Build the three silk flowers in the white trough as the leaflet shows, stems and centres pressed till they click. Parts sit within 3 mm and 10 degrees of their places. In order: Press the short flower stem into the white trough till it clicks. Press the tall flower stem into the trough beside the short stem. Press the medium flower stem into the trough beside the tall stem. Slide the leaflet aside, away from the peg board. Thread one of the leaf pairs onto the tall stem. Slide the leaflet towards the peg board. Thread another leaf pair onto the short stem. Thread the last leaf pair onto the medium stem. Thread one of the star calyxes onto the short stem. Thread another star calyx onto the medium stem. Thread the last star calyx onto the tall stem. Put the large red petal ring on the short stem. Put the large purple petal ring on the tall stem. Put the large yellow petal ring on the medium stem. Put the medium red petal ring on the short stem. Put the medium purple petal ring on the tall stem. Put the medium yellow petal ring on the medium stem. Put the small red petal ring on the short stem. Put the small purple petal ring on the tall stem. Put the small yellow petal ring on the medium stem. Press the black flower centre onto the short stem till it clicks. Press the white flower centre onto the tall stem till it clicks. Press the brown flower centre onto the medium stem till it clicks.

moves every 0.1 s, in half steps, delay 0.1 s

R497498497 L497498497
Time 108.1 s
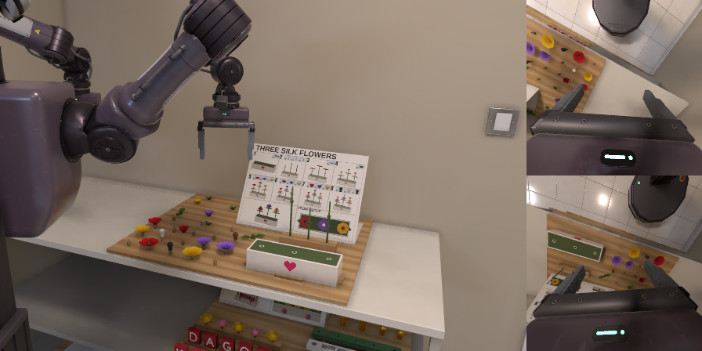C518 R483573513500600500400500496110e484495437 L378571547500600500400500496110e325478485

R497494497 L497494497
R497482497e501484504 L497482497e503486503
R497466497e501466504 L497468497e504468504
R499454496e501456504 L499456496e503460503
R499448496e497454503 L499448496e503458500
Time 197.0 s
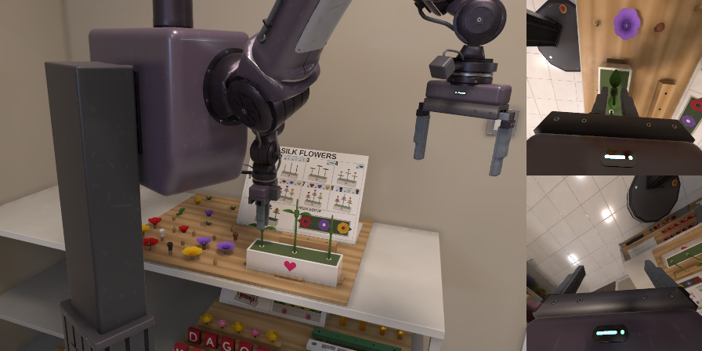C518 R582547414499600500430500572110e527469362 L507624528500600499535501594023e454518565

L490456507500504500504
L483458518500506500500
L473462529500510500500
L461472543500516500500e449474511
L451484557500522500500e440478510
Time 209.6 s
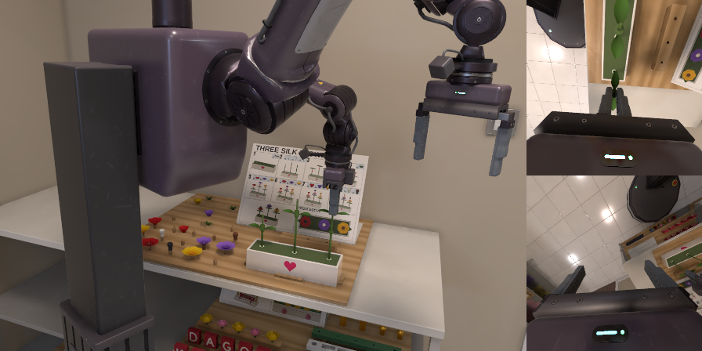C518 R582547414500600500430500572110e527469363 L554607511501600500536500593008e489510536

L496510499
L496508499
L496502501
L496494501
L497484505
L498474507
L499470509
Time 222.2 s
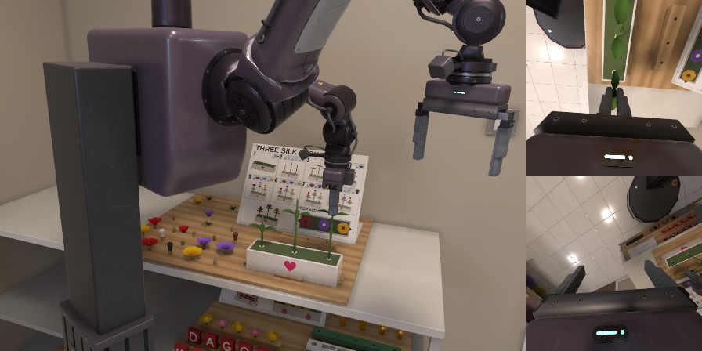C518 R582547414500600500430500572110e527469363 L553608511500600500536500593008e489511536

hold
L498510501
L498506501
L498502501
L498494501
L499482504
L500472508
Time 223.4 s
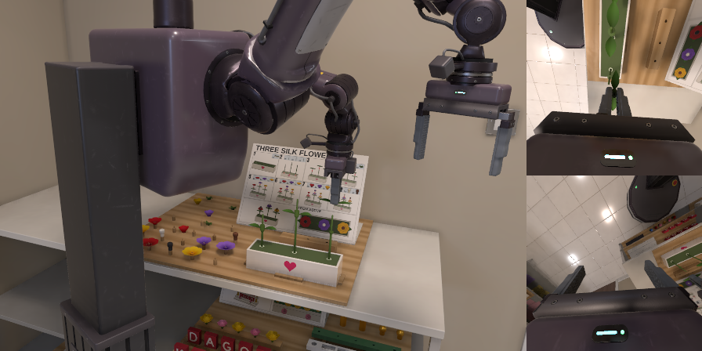C518 R582547414500600500430500572110e526469362 L555600514500600500536500593008e487506537

L499492504
L496496501
hold
L496498501
hold
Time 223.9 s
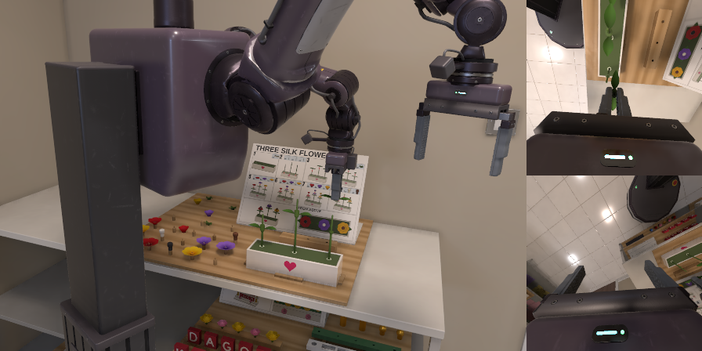C518 R582547414499600500430500572110e526469362 L555598515500600500536500593008e487505537

hold
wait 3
L493506492
L490516482
L490524480
L490530482
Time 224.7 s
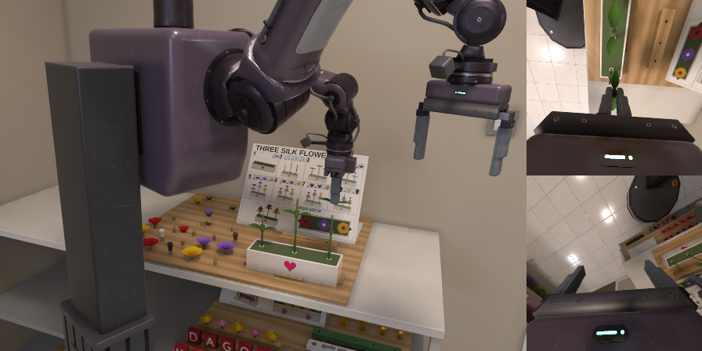C518 R582547414499600500430500572110e526469362 L554602512500600500536500593008e488507536

L491530490
L493524498
L496516501
L498510501
hold
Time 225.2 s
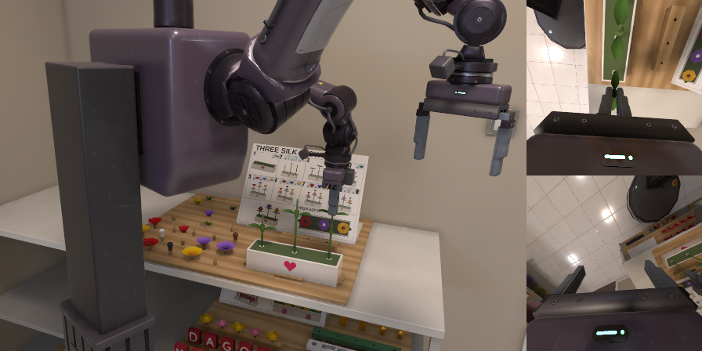C518 R582547414500600500430500572110e526469362 L553608511500600500536500593008e489510536

L498502501500500500504
hold
hold
hold
hold
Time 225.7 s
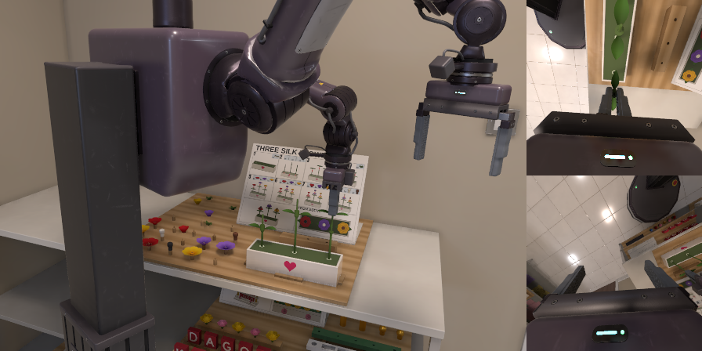C518 R582547414499600500430500572110e527469363 L554608511500600500536500593012e489511536

hold
L496498499
hold
hold
hold
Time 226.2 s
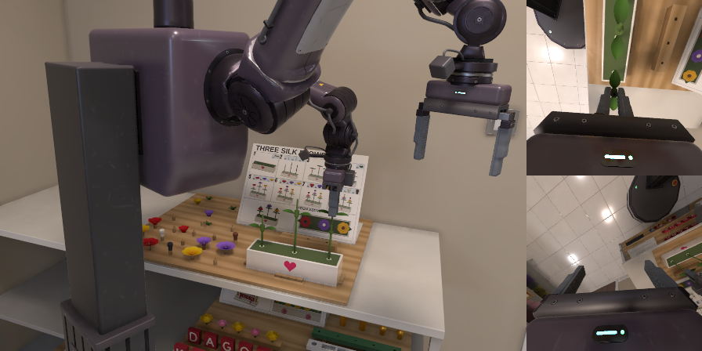C518 R582547414499600500430500572110e526469362 L553608511500600500536500593012e489511536

L497502499
L497506499
hold
L496500501
hold
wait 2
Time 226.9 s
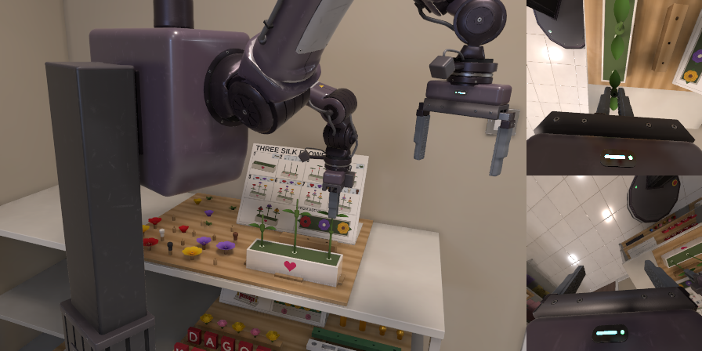C518 R582547414499600500430500572110e526469362 L554609511500600500536500593012e489511536

L496510499
L496524499
L498532501
L498534501
L496530499
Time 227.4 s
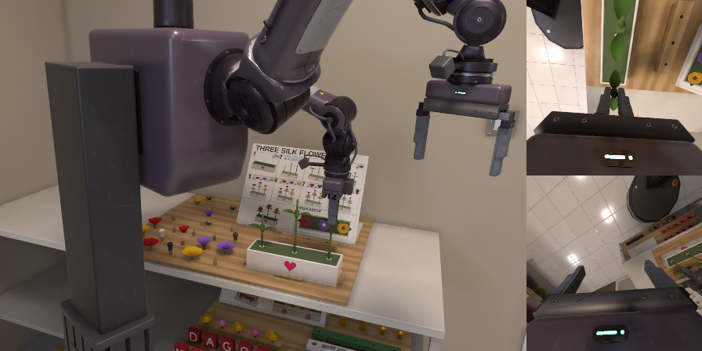C518 R582547414499600500430500572110e526469362 L553617511500600500536500593012e490515535

L496524501500500500511
L496512501
hold
hold
hold
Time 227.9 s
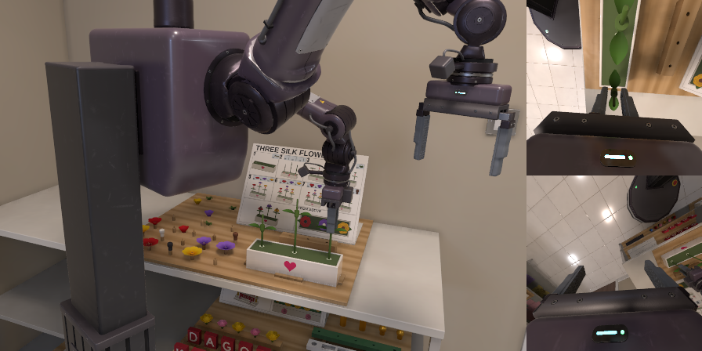C518 R582547414499600500430500572110e526469362 L553620511500600500536500593023e490518535

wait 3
L498496501
L498492501
L496482499
L496470499e499478503
L495460506e497474503
L496452514502498499527e496470501
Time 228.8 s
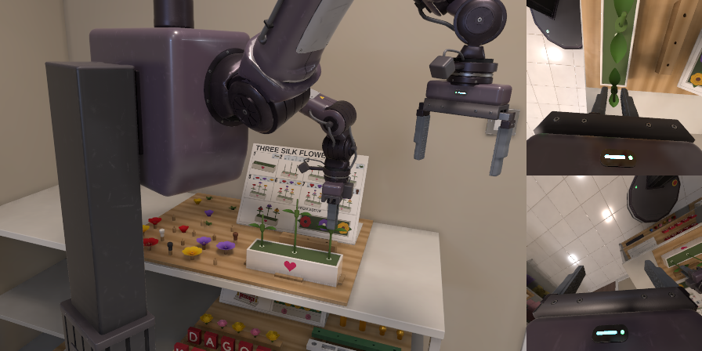C518 R582547414499600500430500572110e527469362 L554615511500600500536500593023e490513536

L493446523501496502500
L490444536501494502500
L482456551501492504500
L471472563502492506500
L459488571500488506500
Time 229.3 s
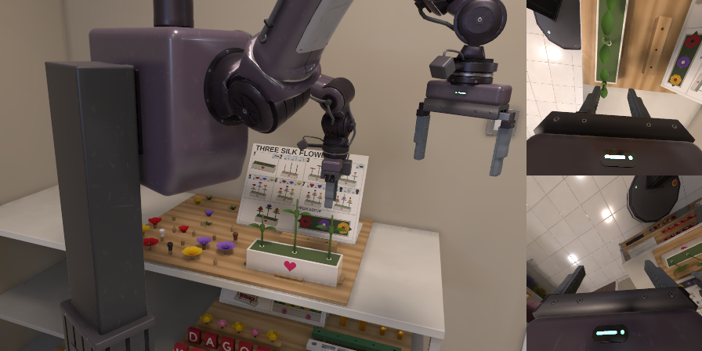C518 R582547414499600500430500572110e526469362 L550601523497600501530500595050e484506541

L450502574500486508500
L436518570500486508500
L426530567500486508500e462508539
L421538564500486508500e459510538
L418540561500486508500e459516536
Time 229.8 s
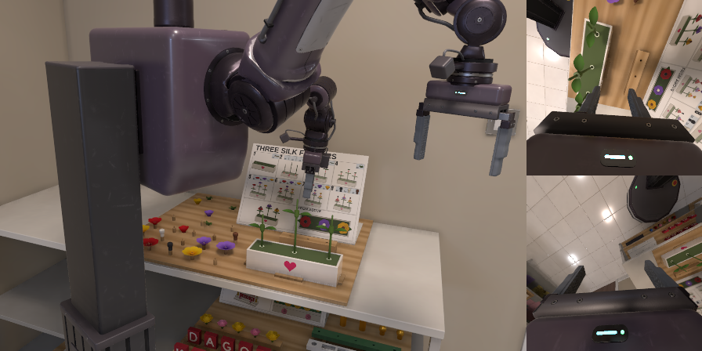C518 R582547414499600500430500572110e526469362 L533607543489599500517501599050e473507553

L418544561500486508500e458520534
L418544561500486508500
L418542561500486508500
L418542561500486508500
L418544559500488508500
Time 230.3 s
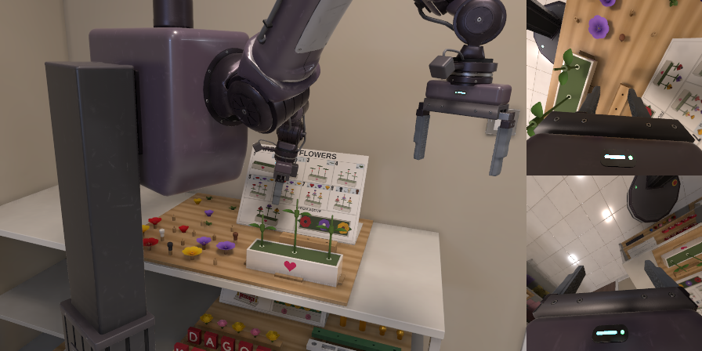C518 R582547414499600500430500572110e526469362 L513618558482598499504502600050e460513562

L418542559500488508500e465518517
L418542561500486506500e465516515
L420542560502486506500
L420544558500486508500e466540513
L418542561500486508500
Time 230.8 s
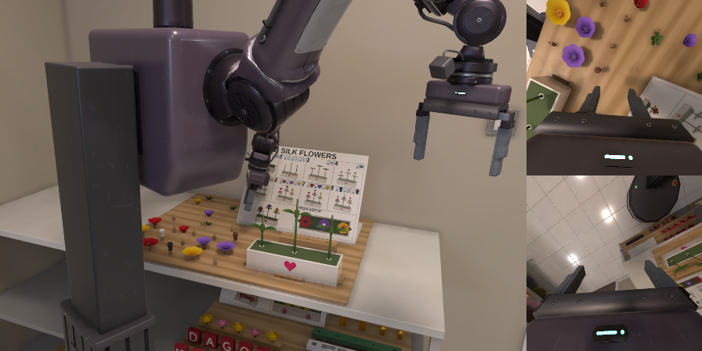C518 R582547414499600500430500572110e526469362 L490631575475597496491502600050e448520567

L420542560500486508500
L423540557500488508500e480540502
L430538551502488506500
L436532545502490506500
L452524534501492504500
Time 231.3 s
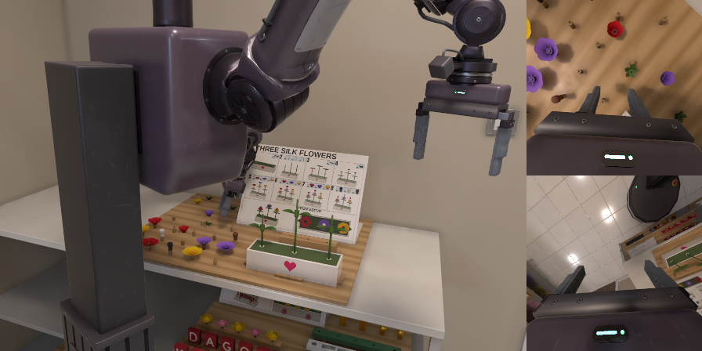C518 R582547414500600500430500572110e527469362 L470642591469595493478501598050e442529568

L466518525501494502500
L478510515501496502500e501520497
L487504506e497518499
hold
hold
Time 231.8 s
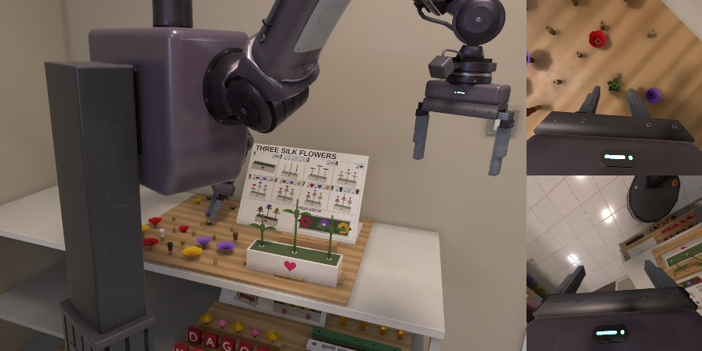C518 R582547414500600500430500572110e526469362 L463646596467594491474500597050e441533567

hold
hold
hold
L501498497
hold
hold
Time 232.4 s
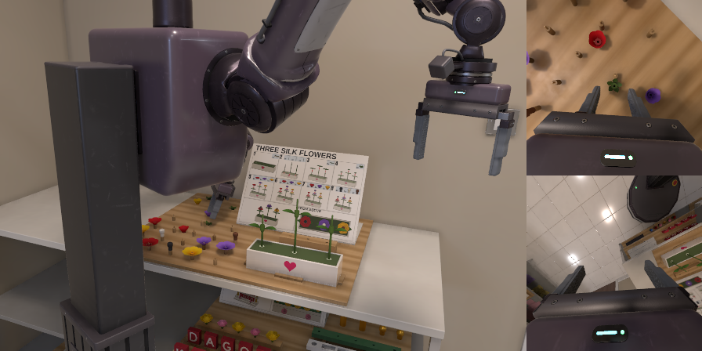C518 R582547414500600500430500572110e526469362 L463646596467594492475500597050e441533567

hold
L495516497500500500497
L491532497500500500496
L488534495
L489528497
L491516497
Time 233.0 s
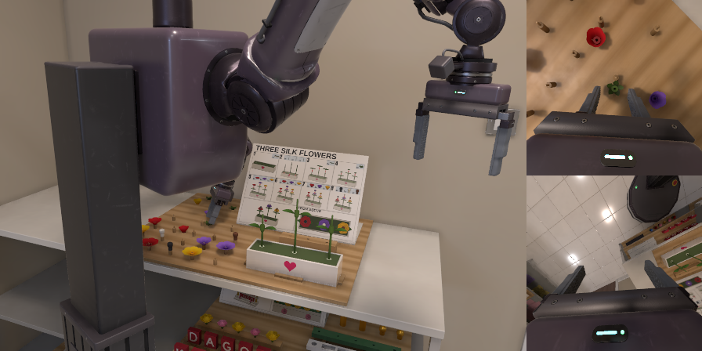C518 R582547414500600500430500572110e526469362 L461653596467594491474500597046e442538566

hold
hold
L499498498500500500497
hold
L497500499500500500497
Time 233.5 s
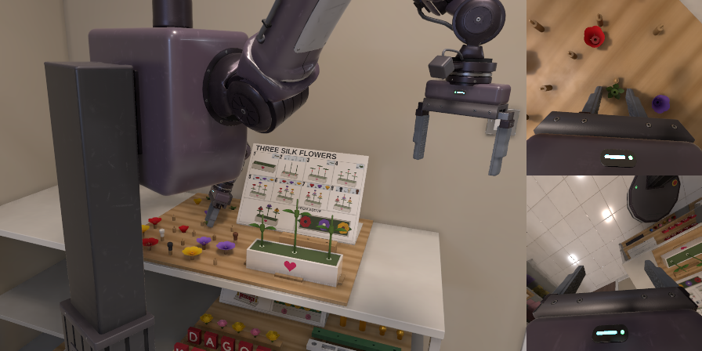C518 R582547414500600500430500572110e526469362 L461654595467594491475500597043e442538566

hold
L497498499500500500497
hold
L499498498500500500497
hold
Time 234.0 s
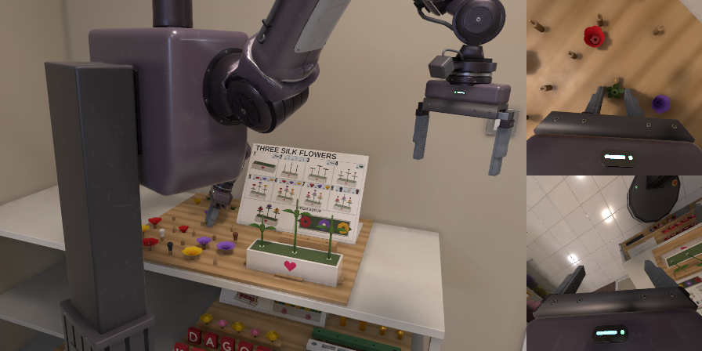C518 R582547414500600500430500572110e526469362 L461654595467594491475500597034e442538566

L497498499500500500497
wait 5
L497500499
hold
hold
hold
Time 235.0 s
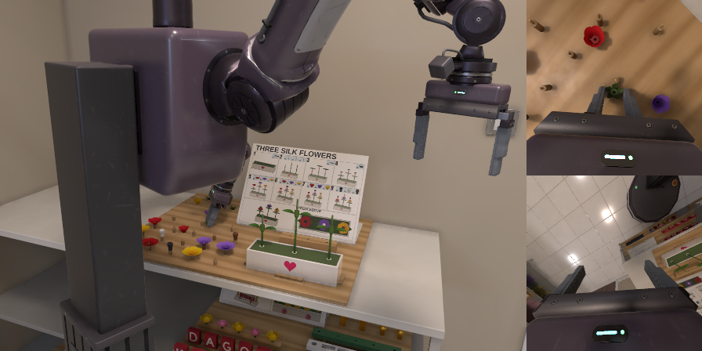C518 R582547414500600500430500572110e526469362 L461654596467594491475500597033e442538566

L497496499
L497490499
L500480500
L502470499
L508460498
L511454495500502500500
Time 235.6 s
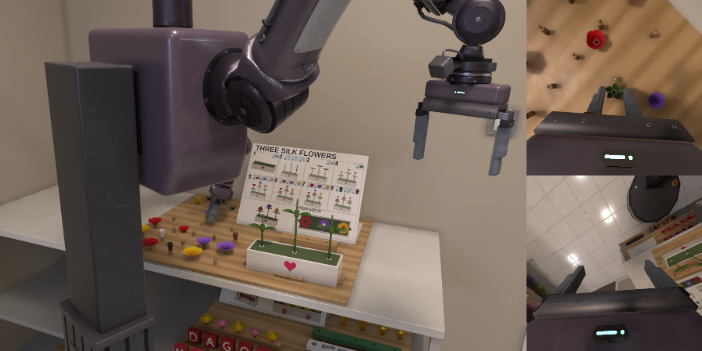C518 R582547414500600500430500572110e526469362 L462648596467594491475500597033e440534567

L517450486499508498500
L522450476499512496500
L530452461498518494500
L535456450498524492500e494464506
L539458438496530493500
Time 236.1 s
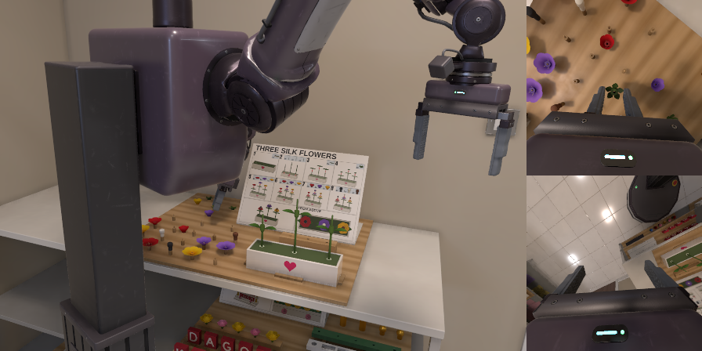C518 R582547414500600500430500572110e526469362 L470635588470595495489502599033e435524569

L545458428495536491500
L549456420495540489500
L551456415495540489500
L553456413496540487500
L553454415496540487500e522478495
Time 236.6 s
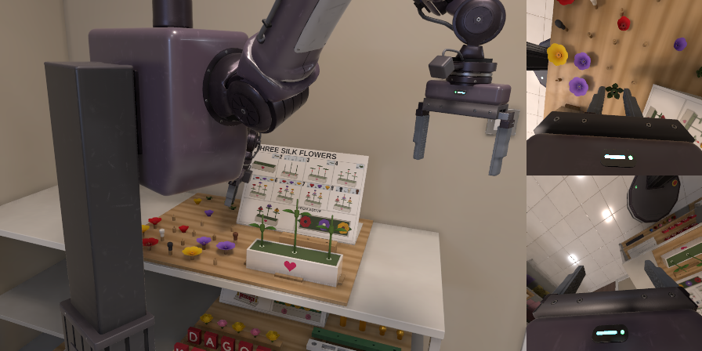C518 R582547414499600500430500572110e527469362 L485621563481598501531505595033e435517569

L553454415495542489500e532476494
L553454413495542489500e537466493
L551456413495540489500e543458489
L549456416495540489500e542466487
L545462423495536489500e538478486
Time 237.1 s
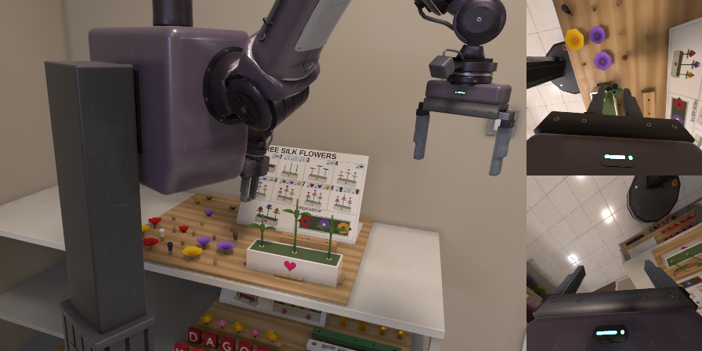C518 R582547414499600500430500572110e527469362 L499610541491600503563504578033e445508567

L540468433495532489500e532482488
L530476447496526493500
L523484459498520494500
L515494472498512494500
L508500485499506496500
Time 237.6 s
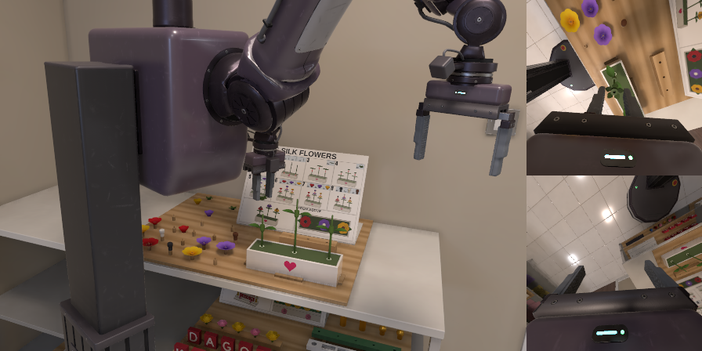C518 R582547414499600500430500572110e527469362 L507605528498600501579500561033e452505564

L502502493499504498500
L499504496
hold
hold
hold
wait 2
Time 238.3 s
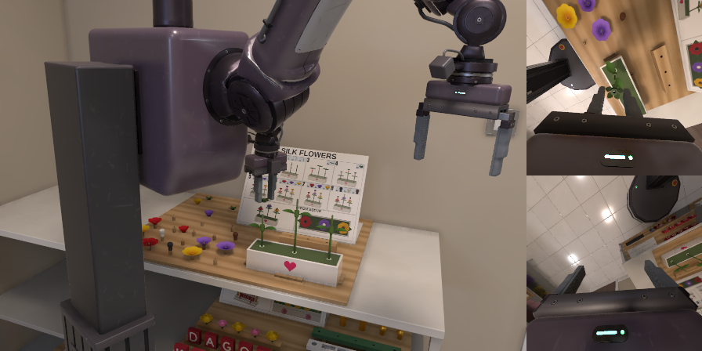C518 R582547414499600500430500572110e527469362 L508605526499600501580500560033e453506564

L497498503
hold
L496500501
hold
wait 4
L497512503
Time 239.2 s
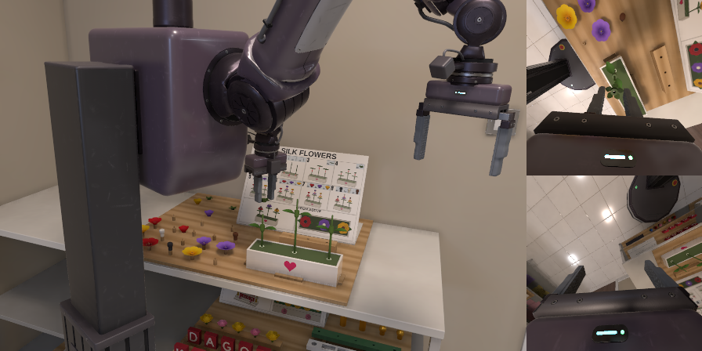C518 R582547414499600500430500572110e527469362 L508606527499600501580500560033e453506564

L495526506
L495536504
L496538501
L496528499
L496516499500500500500
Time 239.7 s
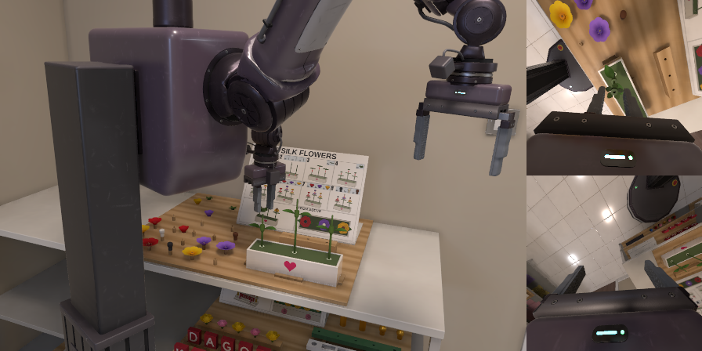C518 R582547414499600500430500572110e527469362 L508614528499600501580500560033e454511564

L497512499
L498510501
hold
hold
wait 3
L497514499
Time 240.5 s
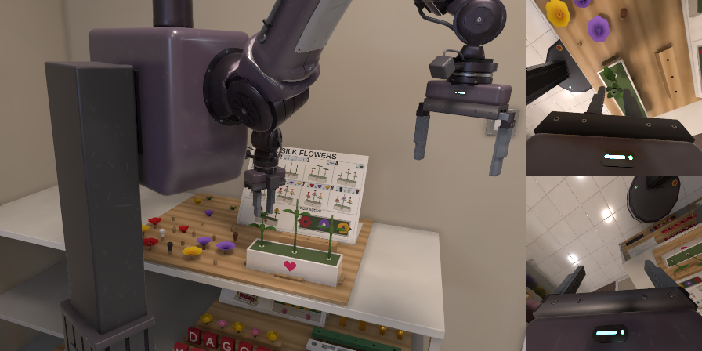C518 R582547414499600500430500572110e527469362 L508616528499600501580500560033e455512564

L497528499
L497532499e511514496
L497526499500500500513
L497514499
hold
